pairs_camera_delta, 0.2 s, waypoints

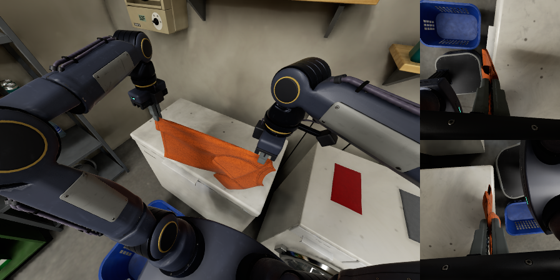R 150 51 411, 0 66 75, -52 64 -56, 5. L -193 -86 531, 0 66 75, 52 -64 57, 3. Base. Head 20 49. Camera 686, 0 -66 -75

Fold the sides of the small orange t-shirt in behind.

R: position x=-5 y=+1 z=-12 rotation rx=-0.1 ry=+0.0 rz=+0.0 grip=+2 | L: position x=-6 y=+2 z=-13 rotation rx=+0.0 ry=+0.0 rz=+0.1 grip=-3 | base forward=+0 left=+0 turn_left=+0.0
